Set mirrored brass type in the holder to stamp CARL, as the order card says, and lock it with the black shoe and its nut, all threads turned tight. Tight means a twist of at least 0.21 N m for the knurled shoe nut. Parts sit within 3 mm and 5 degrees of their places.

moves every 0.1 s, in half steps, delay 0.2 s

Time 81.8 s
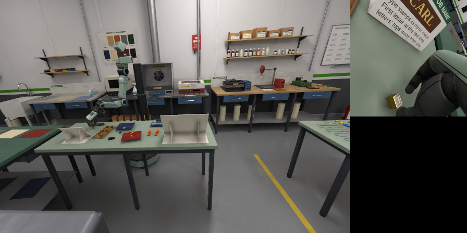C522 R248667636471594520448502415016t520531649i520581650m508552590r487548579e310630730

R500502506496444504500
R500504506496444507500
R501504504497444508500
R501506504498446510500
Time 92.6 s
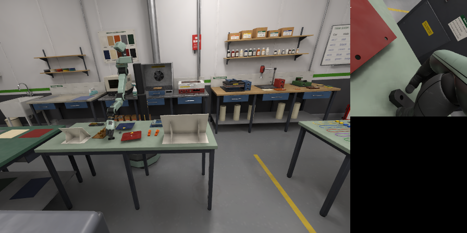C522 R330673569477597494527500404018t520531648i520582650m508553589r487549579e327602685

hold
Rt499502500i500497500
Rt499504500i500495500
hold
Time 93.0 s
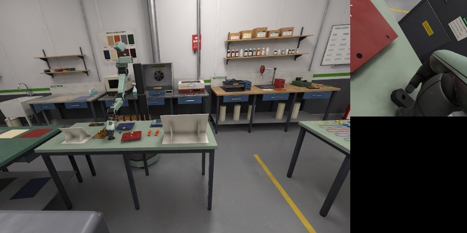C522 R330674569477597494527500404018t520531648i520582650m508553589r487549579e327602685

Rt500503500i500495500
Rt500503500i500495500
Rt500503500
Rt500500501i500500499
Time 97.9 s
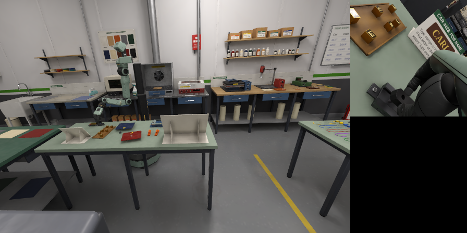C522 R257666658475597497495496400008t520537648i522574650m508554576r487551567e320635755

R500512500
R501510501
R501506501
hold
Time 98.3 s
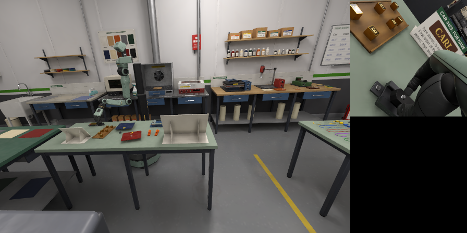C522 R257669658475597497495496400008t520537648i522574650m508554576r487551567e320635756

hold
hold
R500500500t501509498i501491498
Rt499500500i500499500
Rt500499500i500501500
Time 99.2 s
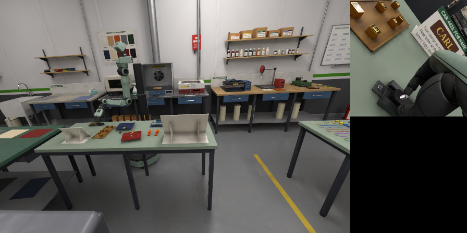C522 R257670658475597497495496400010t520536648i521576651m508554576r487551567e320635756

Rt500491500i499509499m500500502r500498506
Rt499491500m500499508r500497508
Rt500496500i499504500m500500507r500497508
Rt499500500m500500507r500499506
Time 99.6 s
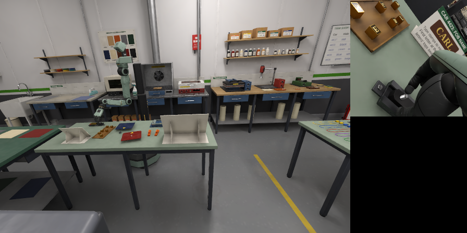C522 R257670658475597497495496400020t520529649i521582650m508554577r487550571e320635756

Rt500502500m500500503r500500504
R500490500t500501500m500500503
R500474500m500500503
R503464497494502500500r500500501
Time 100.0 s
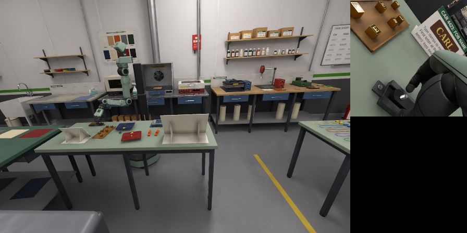C522 R257670658475597497495496400022t519528649i520585650m508553585r487548579e320635756

R509460495486504500500m500500502
R522466485476510495500m500500502
R540472473465516492500
R561476459458518487500
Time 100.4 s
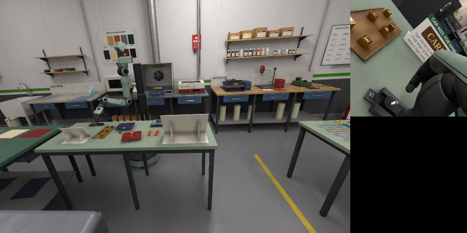C522 R258662657475596491492488401022t519528648i520585650m508553588r487548580e321635757

R575480448457518483500
R577484444461518479500
R574490447468516481500
R571492450472514482500
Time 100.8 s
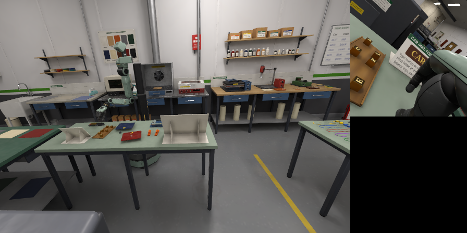C522 R273657646482592465476462411022t519528648i520585650m508553589r487548580e327635766

R569494451477514481500
R566494454482512481500
R565494452485512481500
R568494450489512480500
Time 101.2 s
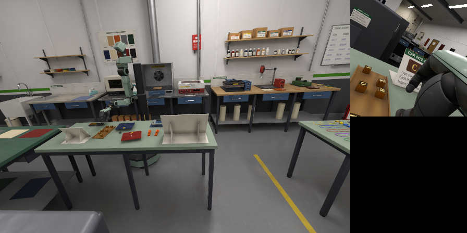C522 R288655634490586450460451423022t519528648i520585650m508553589r487548580e327635770

R574490447494512479500
R577490444499514476500
R584488437506518472500
R590488432515518469500
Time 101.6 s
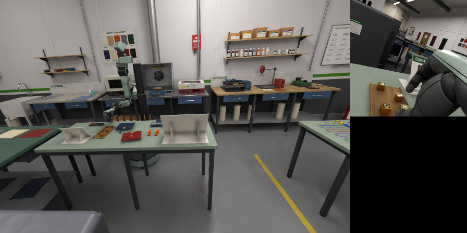C522 R304653623498584445445453431022t519528648i520585650m508553589r487548580e324635764

R588492433523518472500
R580496439529516478500
R571504447534514484500
R565514452537514490500
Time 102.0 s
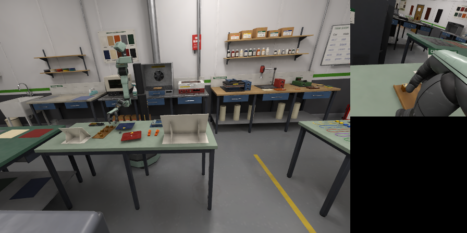C522 R324652609508589456427475436022t519528648i520585650m508553589r487548580e326633742

R558524459535512497500
R548534469537508504500
R536538477532506508500
R527538485524504511500
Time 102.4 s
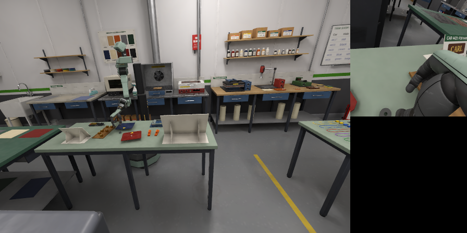C522 R338657600510597480420496440022t519528648i520585650m508553589r487548580e334625717

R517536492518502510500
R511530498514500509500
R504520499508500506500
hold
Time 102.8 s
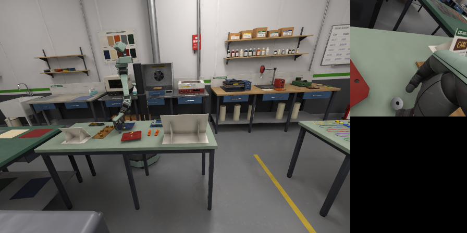C522 R343665597502600498418500442022t519528648i520585650m508553589r487548580e340616703

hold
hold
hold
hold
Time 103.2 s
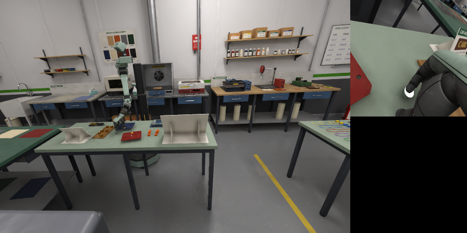C522 R343667597500600500418500442022t519528648i520585650m508553589r487548580e341614701

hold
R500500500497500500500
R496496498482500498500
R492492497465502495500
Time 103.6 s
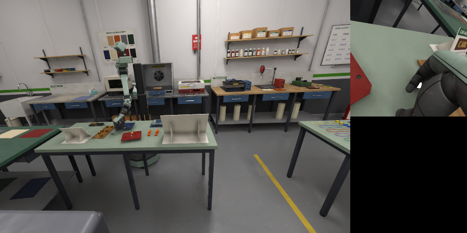C522 R343667597500600500418500442022t519528648i520585650m508553589r487548580e341614701

R483490497453502497500
R473490495445502500500
R459494492448500503500
R447498490457500504500
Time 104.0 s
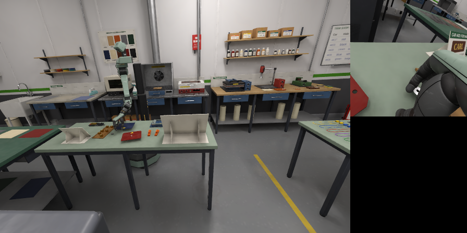C522 R340665595502596473418486445022t519528648i520585650m508553589r487548580e338621711

R444502493491500503500
R449504496525500501500
R462504492545502501500
R473508492554500502500
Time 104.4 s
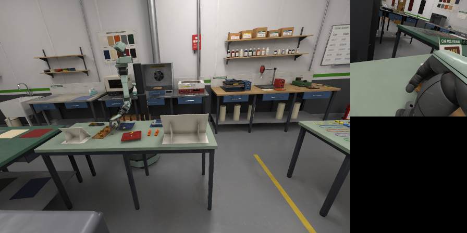C522 R329664593500590457418475448022t520528648i520585650m508553589r487548580e333627721

R485506492552498500500
R492506494544498500500
R496502498524500499500
hold
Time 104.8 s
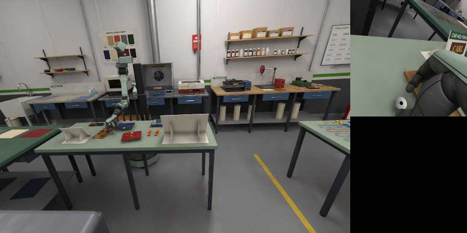C522 R324667593500600493418496442022t520528648i520585650m508553589r487548580e333618705

hold
hold
R493510496
R489522491
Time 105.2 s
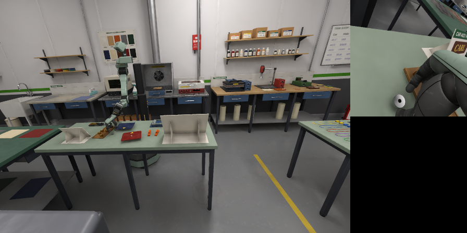C522 R323667593500600500418500442022t520528648i520585650m508553589r487548580e333615699

R492528494
R496526498
R499524501
R500520500
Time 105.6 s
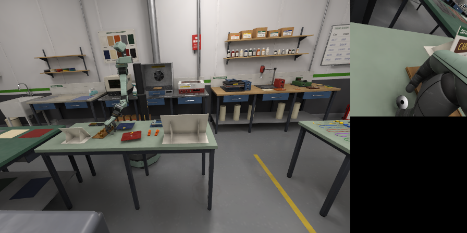C522 R322672592500600500418500442022t520528648i520585650m508553589r487548580e332614698

R500512500
hold
hold
hold
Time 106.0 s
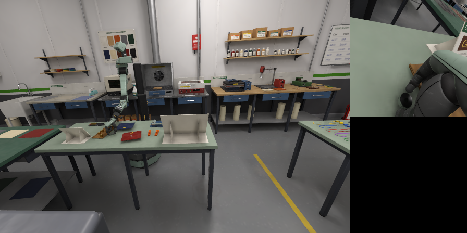C522 R322675592500600500418500442022t520528648i520585650m508553589r487548580e332614698

hold
Rt500501500i500497499
Rt500505500i501493500
Rt500508500i501490500
Rt500510500i501494500
Rt500504500i500495500
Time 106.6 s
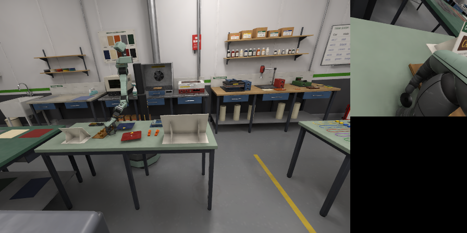C522 R322675592500600500418500442017t520531649i521580650m508553589r487548580e332614698

Rt500502499i500495499
Rt500506498i501489497m500499497r500500497
Rt501513496i502484495m500500496r500500496
R500496500t501515496
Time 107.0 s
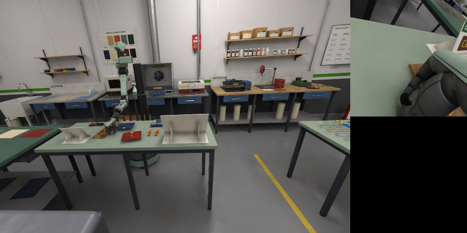C522 R322675592500600500418500442012t519533649i520577651m508553589r487548580e332614698

R500484500t501516496i502485496m500500496r500500496
R500468500m500500496
R500454503499496501500t501515496m500500496r500500497
R497444506493494501500m500500496r500501497
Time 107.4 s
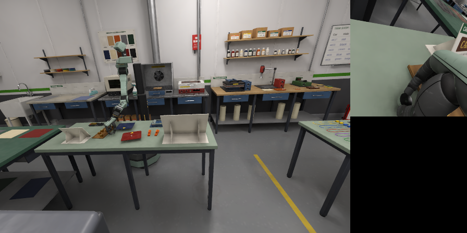C522 R322673592500600500418500442010t520535648i521575650m508553584r487548574e332614698

R493446513484488501500
R485454519477482502500i503484495m500500497r500501497
R478458529473478503500m500500497r500501497
R471460536470474506500
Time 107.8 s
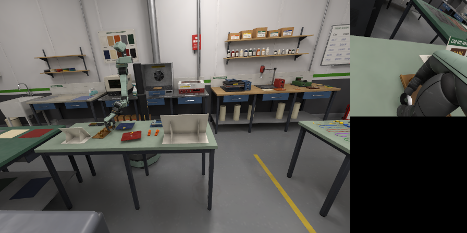C522 R321661593500600491423494437010t520535648i521575650m508553579r487549571e331618704

R463464543469472510500m500501498r500501498
R456470552470470515500
R449476562471466519500
R443480565474466522500
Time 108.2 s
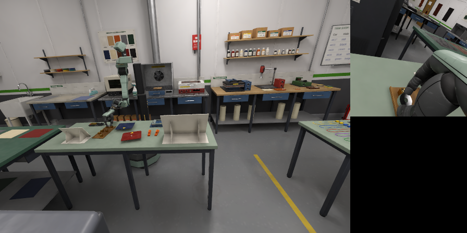C522 R314652601497595469438474426011t520535648i521575650m508554576r486551568e326628723

R446486559481470521500
R450492555487472521500
R452496551492474521500
R452498551498476521500
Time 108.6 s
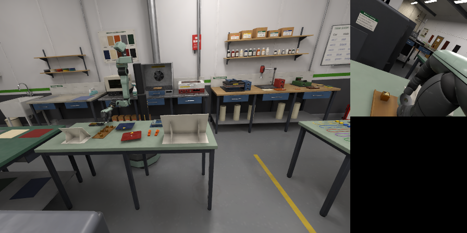C522 R302648613493588453463454419011t520535648i521575650m508554576r486551568e322634747

R453500550502478520500
R455502548502478520500
R453506550508478520500
R448506552514476520500
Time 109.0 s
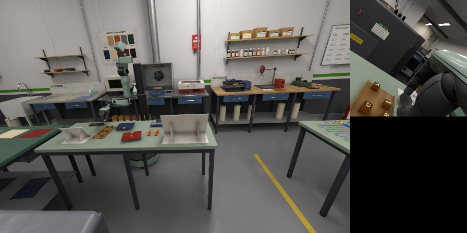C522 R291648625488586450486449415011t520535648i521575650m508554576r486551568e323635758

R446510554516472520500
R443512556522468518500
R439516560529466516500
R439520558534466512500
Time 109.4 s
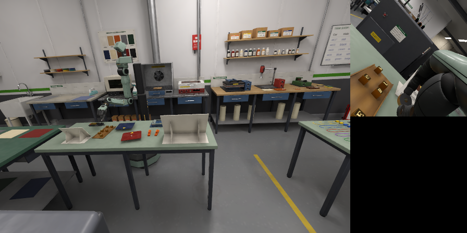C522 R280649637484588455511457411011t520535648i521575650m508554576r486551568e324635760

R442524552537468507500
R448526544538468500500
R456526538536470494500
R464526531533472491500
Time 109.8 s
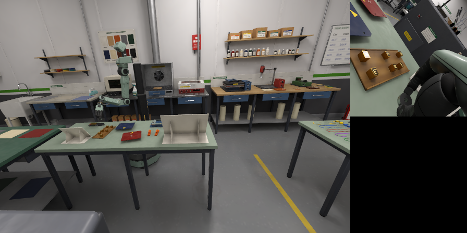C522 R267654650486595473537480410011t520535648i521575650m508554576r486551568e316634751

R470526523531476490500
R478524515527480491500
R486522511520484492500
R491514505511488495500
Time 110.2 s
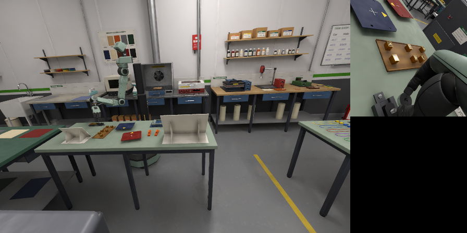C522 R260660657497600493555496416011t520535648i521575650m508554576r486551568e302631740

R499504501506496497500
hold
R500498500
hold
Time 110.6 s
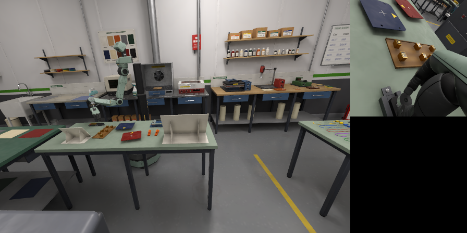C522 R259663658500600500560500420011t520535648i521575650m508554576r486551568e297628736

R499504499
R500510500497500500500
R500512500
R500512500497500500500
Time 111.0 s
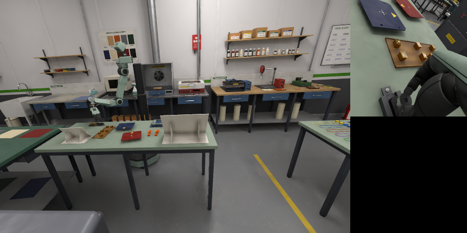C522 R259664658500600500560500420011t520535648i521575650m508554576r486551568e297628735

R500512500
R500512500
R500508500
hold
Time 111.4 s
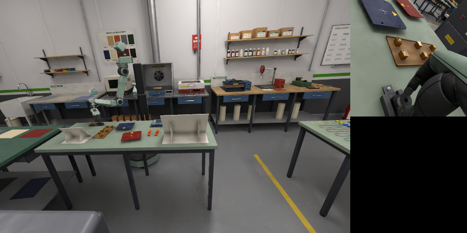C522 R259666658500600498560498420011t520535648i521575650m508554576r486551568e298629736

hold
R499500501500526500500
R499502501500552500500
R500500503500566500500t502514496r500501500
